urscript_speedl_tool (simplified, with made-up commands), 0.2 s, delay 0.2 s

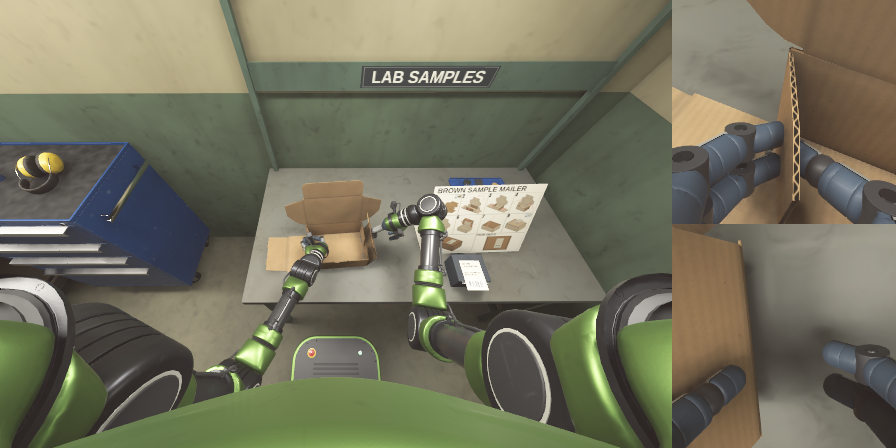R 186 766 427, -18 98 12, 98 17 10, 48, tips 0 -33 145, 12 32 146, -12 32 146. L -107 843 452, -30 58 76, 92 -3 39, 0, tips 0 7 144, 12 -6 145, -12 -7 146. Base. Head 0 58. Camera 887, 0 85 53, 100 0 0

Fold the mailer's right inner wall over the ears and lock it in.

right: speedl(in_tool([-0.009, -0.104, 0.074, 0.11, 0.00, -0.03]), a=5)
right: rq_move(158)
right: set_thumb([0.000, 0.000, 0.000])
right: set_index([0.000, 0.000, 0.000])
right: set_middle([0.000, 0.000, 0.000])
left: speedl(in_tool([0.000, -0.001, 0.001, 0.00, 0.00, 0.00]), a=5)
left: rq_move(255)
left: set_thumb([0.000, 0.000, 0.000])
left: set_index([0.000, 0.000, 0.000])
left: set_middle([0.000, 0.000, 0.000])
set_base([0.000, 0.000, 0.00])
set_head([0.00, 0.00])
